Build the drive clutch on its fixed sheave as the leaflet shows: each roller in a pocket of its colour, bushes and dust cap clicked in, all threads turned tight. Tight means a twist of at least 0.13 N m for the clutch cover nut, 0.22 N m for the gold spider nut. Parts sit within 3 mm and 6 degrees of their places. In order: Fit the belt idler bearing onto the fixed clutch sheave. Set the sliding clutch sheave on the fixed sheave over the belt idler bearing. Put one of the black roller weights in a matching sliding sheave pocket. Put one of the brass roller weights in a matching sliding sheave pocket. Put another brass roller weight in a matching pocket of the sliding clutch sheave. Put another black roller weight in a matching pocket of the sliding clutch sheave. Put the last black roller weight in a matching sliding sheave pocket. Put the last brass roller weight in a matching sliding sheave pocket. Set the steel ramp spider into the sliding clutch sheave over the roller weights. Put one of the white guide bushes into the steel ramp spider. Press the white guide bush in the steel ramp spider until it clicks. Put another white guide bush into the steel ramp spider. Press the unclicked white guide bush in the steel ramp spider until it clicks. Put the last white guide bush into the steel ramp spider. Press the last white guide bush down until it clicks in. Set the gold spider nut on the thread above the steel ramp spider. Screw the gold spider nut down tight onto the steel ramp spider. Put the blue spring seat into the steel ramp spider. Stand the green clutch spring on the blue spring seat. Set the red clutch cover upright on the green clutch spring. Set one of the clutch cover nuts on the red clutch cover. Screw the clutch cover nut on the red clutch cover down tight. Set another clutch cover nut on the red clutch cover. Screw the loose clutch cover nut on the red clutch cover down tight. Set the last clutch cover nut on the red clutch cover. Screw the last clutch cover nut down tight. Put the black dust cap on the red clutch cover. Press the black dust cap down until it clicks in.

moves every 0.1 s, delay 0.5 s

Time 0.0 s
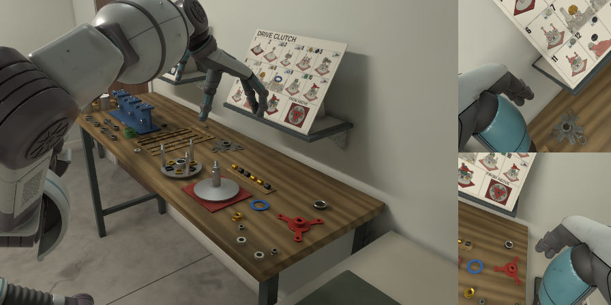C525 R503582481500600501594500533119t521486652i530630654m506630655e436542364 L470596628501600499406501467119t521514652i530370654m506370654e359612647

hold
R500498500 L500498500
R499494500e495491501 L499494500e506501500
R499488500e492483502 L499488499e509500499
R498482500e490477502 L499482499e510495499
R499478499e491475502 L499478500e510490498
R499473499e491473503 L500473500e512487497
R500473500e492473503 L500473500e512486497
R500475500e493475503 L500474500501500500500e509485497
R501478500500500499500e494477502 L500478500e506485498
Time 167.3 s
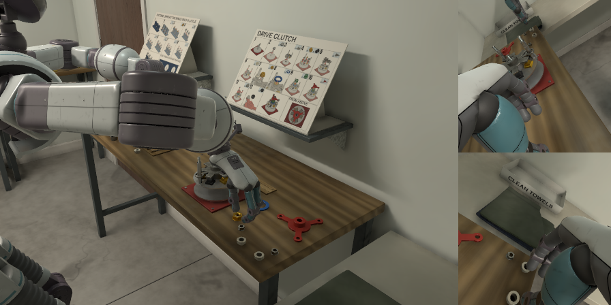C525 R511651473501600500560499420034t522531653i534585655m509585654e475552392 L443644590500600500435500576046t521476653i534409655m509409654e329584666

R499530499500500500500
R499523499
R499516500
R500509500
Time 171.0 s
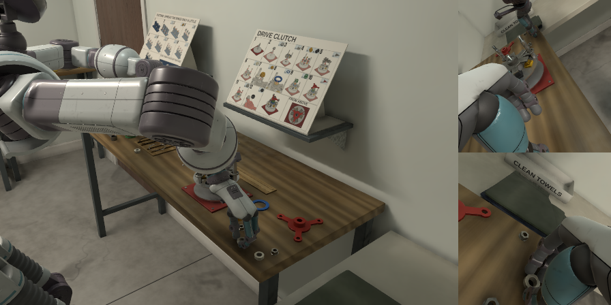C525 R511672472501600499560499420017t521538653i534576655m509575654e482554401 L443644590500600500435500576046t521476653i534409655m509409654e329584666

R498468540500480500500t501511497i499494498
R498469539500480500500m500496498
R497468539500480500500t502512496i499493498
R497469539500480500500
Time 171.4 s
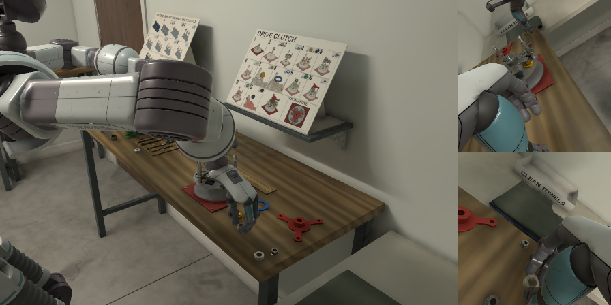C525 R510660480500600500570499429017t521538653i534576655m509574654e481548402 L443643589500600500435500576046t521476653i534409655m509409654e329584666

R497471540501480500500t502512497
R498475540501480500500
R498479542501480500500e502487516
R498483543500481500500e505489520
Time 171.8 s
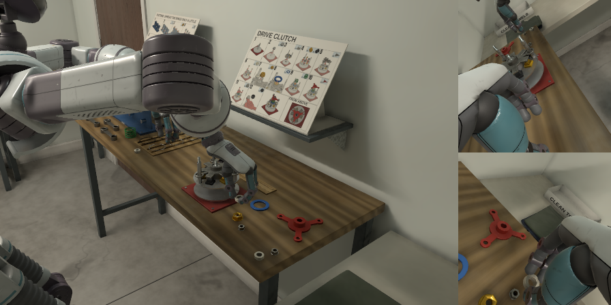C525 R509645498500600499589499455016t521538653i534576654m509574654e482539409 L443644590500600500435500576046t521476653i534409655m509409654e330584666

R498489543500481500500e506491522
R499493542501481500500e505491523
R499498534501485501500
R499499525501489501500
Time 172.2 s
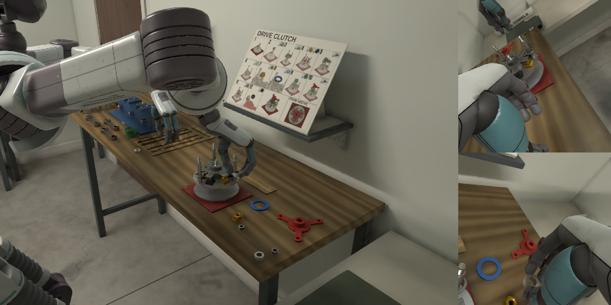C525 R508635512501600499598499478016t521539653i534576655m509574654e482531416 L443644590500600500435500576046t521476653i534409655m509409654e330584666

R500500513
R500501504501498500500
hold
hold
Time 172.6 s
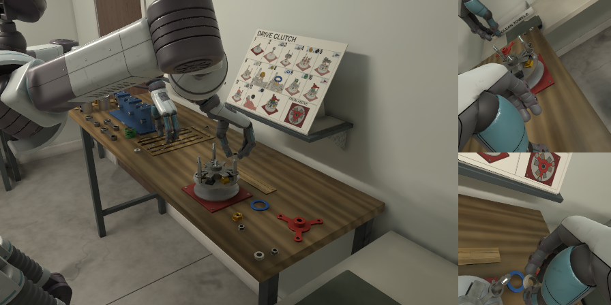C525 R507631530501600499600499505016t521539653i534576655m509574654e485527425 L443644590500600500435500576046t521476653i534409655m509409654e329583666

R500500500
hold
R500501500
R502507499
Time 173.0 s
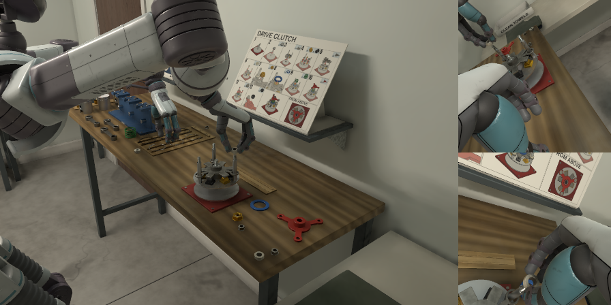C525 R507631535501600499599500512016t521539653i534576655m509574654e485526427 L443644590500600500435500576046t521476653i534409655m509409654e329583666

R503513498
R502517498
R500516499
R500513500
R500509500
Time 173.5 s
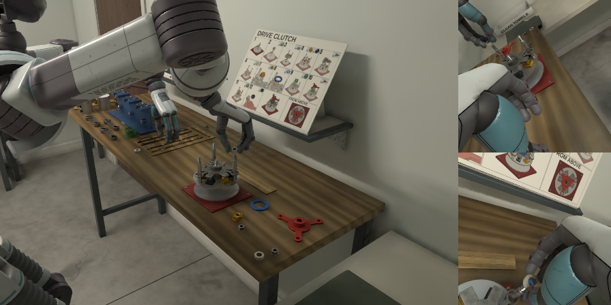C525 R507632535501600499599499512016t521539653i534576655m509574654e485527427 L443644590500600500435500576046t521476653i534409655m509409654e329583666

R499506500
R499505500
hold
hold
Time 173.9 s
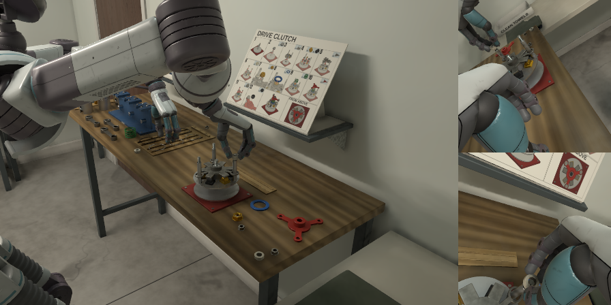C525 R507637534501600499599499512016t521539653i534576655m509574654e487529429 L443644590500600500435500576046t521476653i534409655m509409654e329583666

hold
R500510500
R500521500t503510497i499493498m500498500
R500527500t503509497m500499500
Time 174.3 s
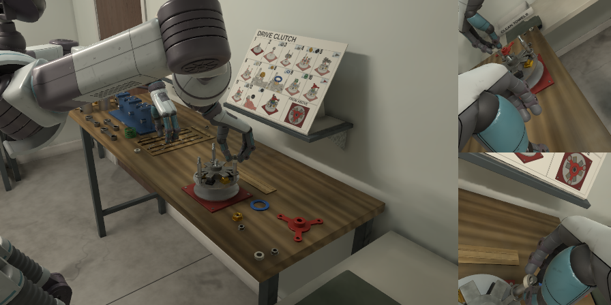C525 R507639534501600499599500512016t521539653i534577655m509573654e487530429 L443644590500600500435500576046t521476653i534409655m509409654e329583666

R501524501t502510497
R501515500t502511497
hold
Rt502513497i498493498m500499500
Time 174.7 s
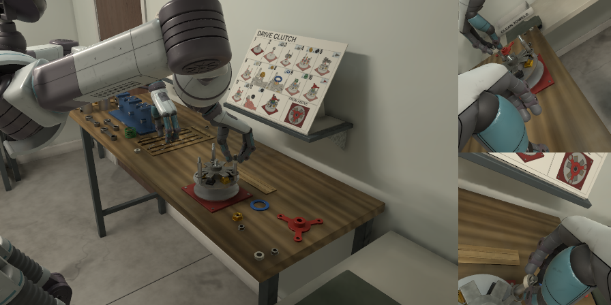C525 R507641534501600500599499512016t521539653i534577655m509573653e488531431 L443643590500600500435500576046t521476653i534409655m509409654e329583666

hold
hold
R501501500t501508498i499495499
R501499500t500502500i500499500m500499500
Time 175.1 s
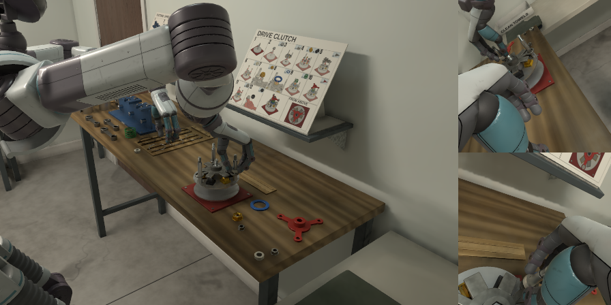C525 R508649535501600499599499512016t522538653i534576655m509573653e490534433 L443644590500600500435500576046t521476653i534409655m509409654e329583666

R501497500t500499500i501500500m500501500
R500495500i500501500
R499494500m500502500
R498493501t500500499i500501500m500502500
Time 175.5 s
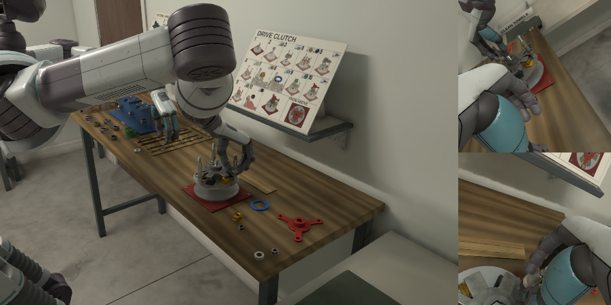C525 R507649535501600499599499512016t522538653i534577655m509573653e490534433 L443644590500600500435500576046t521476653i534409655m509409654e329583666

R498495501t500499499i500502499m500502500
R499497501
Rt500499500m500503500
Rt500500501m500503501
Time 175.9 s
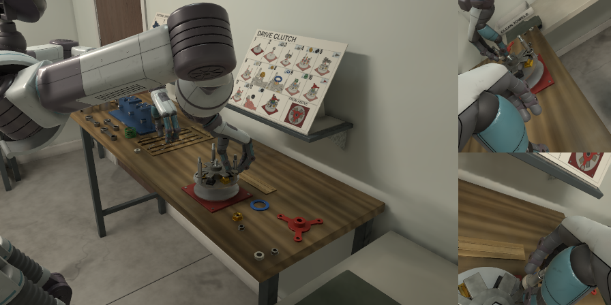C525 R507647535501600499599499512019t522537653i534578655m509574653e490533433 L443644590500600500435500576046t521476653i534409655m509409654e329583666

Rm500503501
Ri499499501m500500501
Rt500503500i499496500m500496500
Rt500505500i500495500m500495500
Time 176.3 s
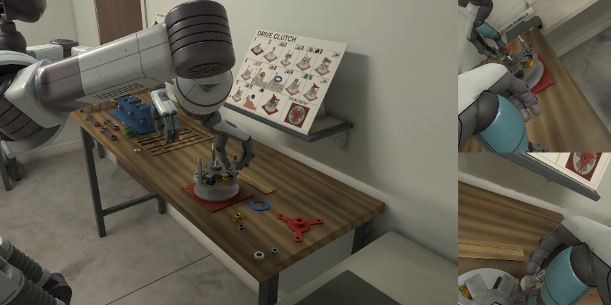C525 R507646535501600499599499512022t522536652i534580654m509576653e489533433 L443643590500600500435500576046t521476653i534409655m509409654e329583666

Rt499505500i500494500m500495500
Rt499505500i500495500m500496500
Rt500502500i500498500m500499500
Rt500505499i500498499m500498499
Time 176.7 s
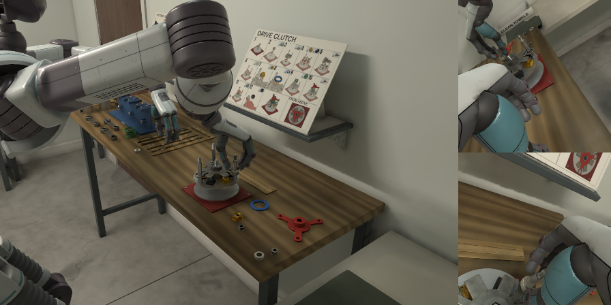C525 R507646535501600499599499512023t522536653i534580655m509578654e489533433 L443644590500600500435500576046t521476653i534409655m509409654e329583666

Rt500501500i500499500m500499500
Rt500503499i500498499
R500501500t501508498i499496499m500497499
R500502500t501512496i499494498m499494497
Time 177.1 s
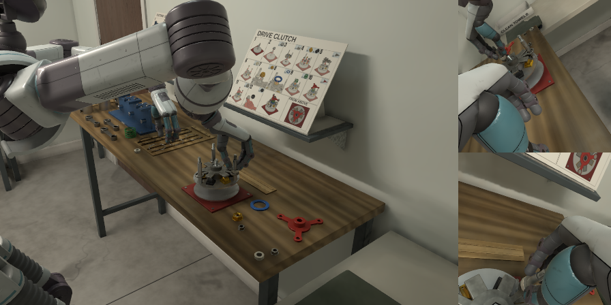C525 R507646535501600499599499512010t521542653i534573655m509572654e489533433 L443644590500600500435500576046t521476653i534409655m509409654e329583666

R500504500t501506499i499497500m500497499
R500506500i499497499
R501508500t501505499i499496499m500501501
R501510500t500503499i500497499
R500512500t500499500i500499500m500503501
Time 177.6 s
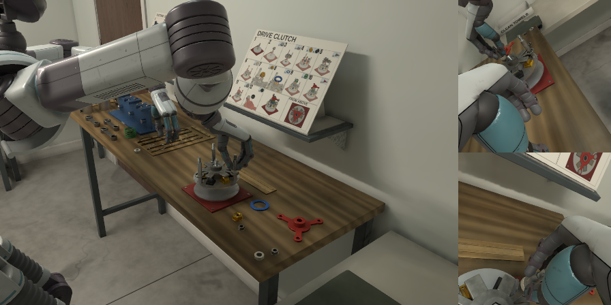C525 R507646535501600499599499512004t521546652i534572654m509569653e489533433 L443644590500600500435500576046t521476653i534409655m509409654e329583666

R500513499
R500516499m501503502
R500518500t501503499i500499500m501501502
Rt501506499i500498500m500501502
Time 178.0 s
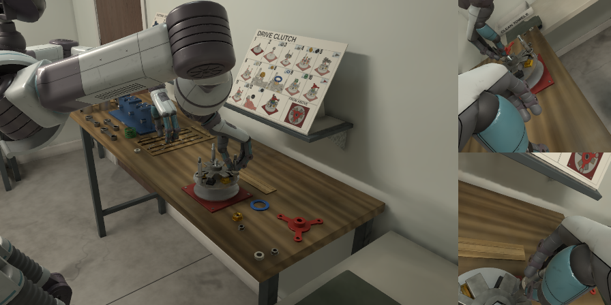C525 R507648535501600500599499512003t521546653i533571654m509568653e490533433 L443643590500600500435500576046t521476653i534409655m509409654e329583666

Rt501508498i499497499m500500501
Rt502509498
Rt502508498
hold
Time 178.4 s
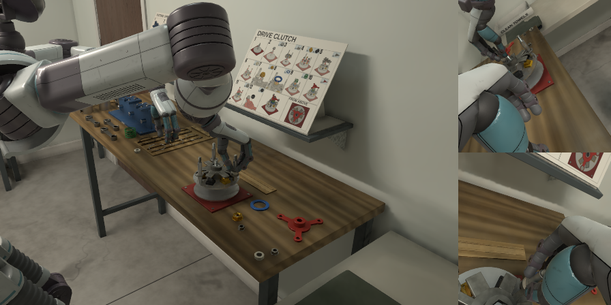C525 R507648535502600500599498512004t521544653i533570654m508567651e490534434 L443643589500600500435500576046t521476653i534409655m509409654e330583666

hold
R500519500
R500520500
R500521500t502509498
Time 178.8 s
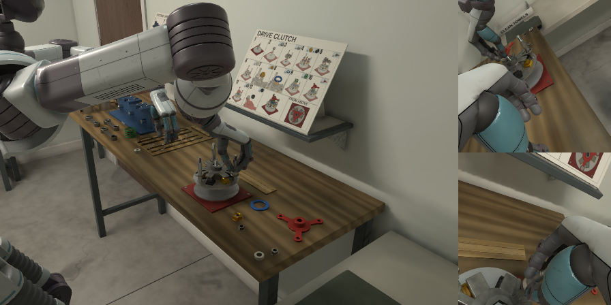C525 R507648535502600500599498512003t520545653i533570654m508567651e490534434 L442644589500600500435500576046t521476653i534409655m509409654e330584666

R500522500i500497500
Rm500499502
hold
Rt502508498m500500502
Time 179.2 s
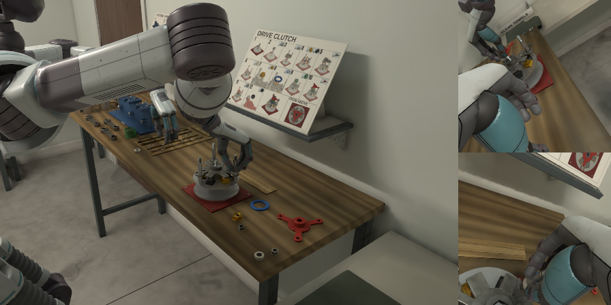C525 R507649535502600500599498512003t520545653i533570654m508567651e490534434 L442643589500600500435500576046t521476653i534409655m509409654e329583666

Rt502507499m501501502
Rt502505499i499499500m501502502
R500523499t502504499
R500524499t502503499i500501500m501503502
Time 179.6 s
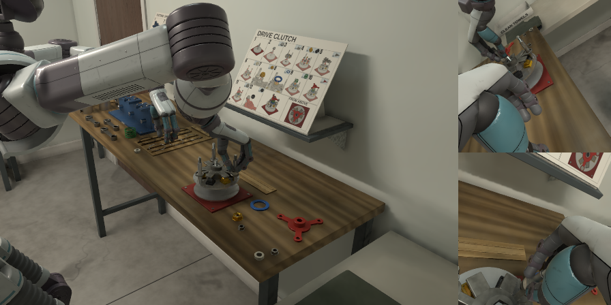C525 R507649535502600500599498512003t520545653i534570654m508567651e490534434 L442643589500600500435500576046t521476653i534409655m509409654e329583666

R499525499t502502500m501503503
R499526500t502504499i500499500
R500526500t502508498i499497499m500501502
Rt503512497i499495499m500498502
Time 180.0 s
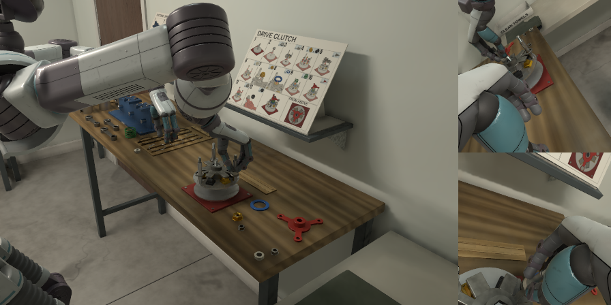C525 R507649535502600500599498512003t520545653i533570654m508567651e490534434 L442643589500600500435500576046t521476653i534409655m509409654e329583666

Rt503514496i499494499m500498501
Rt503515496i499494499m500497501
Ri499495499m500498501
Rt503513497i499496499
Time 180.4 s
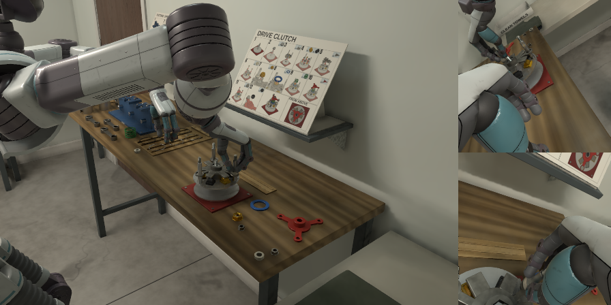C525 R507649535502600500599498512004t520544652i534570654m509567651e490534434 L442643589500600500435500576046t521476653i534409655m509409654e329583666

Rt503511497i499497499m501500501
Rt503509498i499498500m501500502
R500525499t503508498m501501502
hold
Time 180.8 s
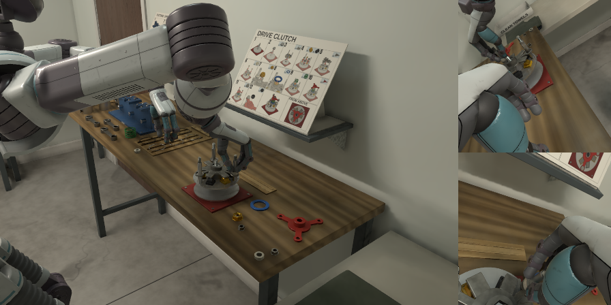C525 R507649535502600500599498512002t519545652i534568654m508566651e490535434 L442643589500600500435500576046t521476653i534409655m509409654e329583666

R500524500499500503500t503507498i499498499
R501524500497500506500t503507499
R502524500496500507500
R500524501495500503500t503509498i499497500
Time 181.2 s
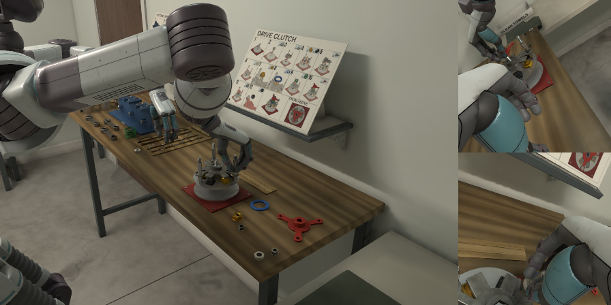C525 R507649535502600501599498512003t519545652i534570654m508566651e490535434 L442643589500600500435500576046t521476653i534409655m509409654e329583666

R498524501495500498500t503511497m500500502
R496524500497500494500m500501502
R496524499500500494500t503509498
R497524498504499497500t503508498i500498500
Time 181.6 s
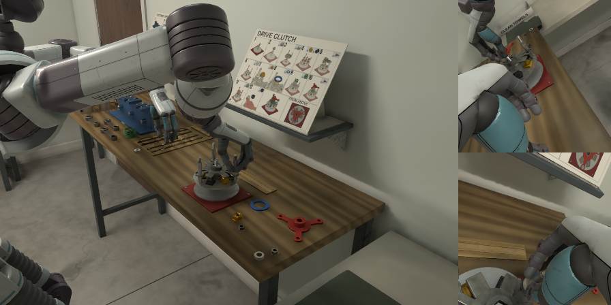C525 R507649535498600499599502512003t519544653i533569653m508566650e490534434 L442643589500600500435500576046t521476653i534409655m509409654e329583666

R499524497506499500500t503507499m501501502
R500524496506500504500t503506499
R501524497503500507500t503505499i499498499
R503524499500500509500
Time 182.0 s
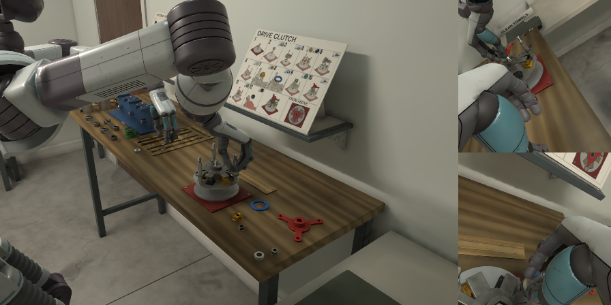C525 R507649535506600497599495512003t519545652i533570654m508567651e491533438 L442643589500600500435500576046t521476653i534409655m509409654e329583666

R503524500497500508500i499497499
R502524501494500506500t503507498
R500524501493500503500t503509498i499496499m500501503
R498524500496500499500
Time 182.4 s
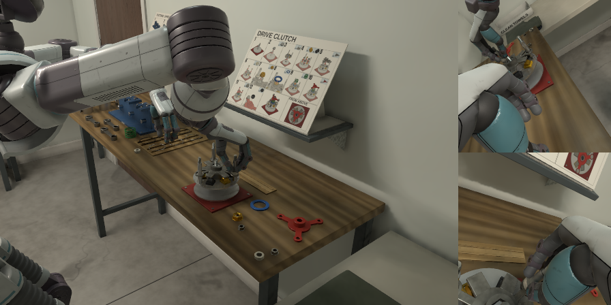C525 R507649535505600505599494512003t519546652i534571655m509567651e490536431 L442643589500600500435500576046t521476653i534409655m509409654e329583666

R497523499500500497500t503510498m500501503
Rt503511497
R499523499500500500500t504512497i499495499m500500502
hold
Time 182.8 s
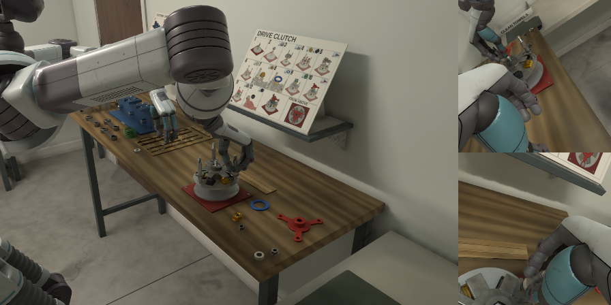C525 R507649535497600501599502512004t519544652i534570654m508566650e490534434 L442643589500600500435500576046t521476653i534409655m509409654e329583666

hold
R499522499t503506499i499497499m501502503
R499518499t503505499i499498499
R500513499
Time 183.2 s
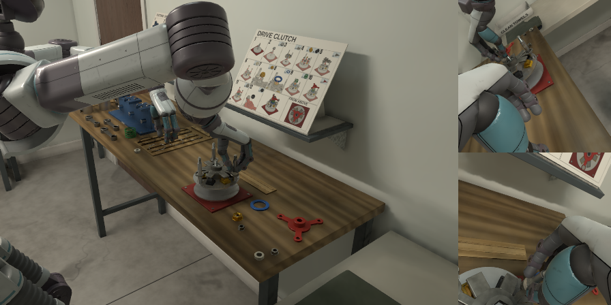C525 R507649535502600501599498513003t519545652i534570654m508566650e490534434 L442643589500600500435500576046t521476653i534409655m509409654e329583666

R500509499
R499507500t503506499
R499505500t502508498i499497499m500501502
R500505500i499496499
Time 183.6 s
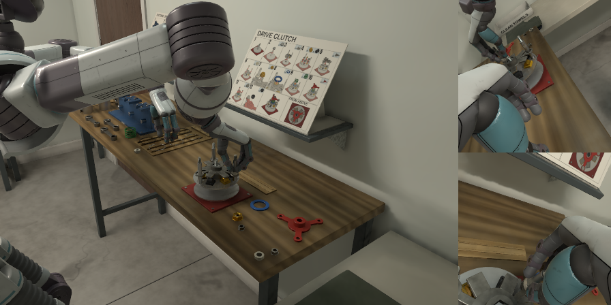C525 R507649535502600501599498513004t519545652i534571654m508566650e490534434 L442643589500600500435500576046t521476653i534409655m509409654e329583666

R500504500
Rt502506498i499497499
R500504500t502505499i499498500m500502502
R500503500t502504500
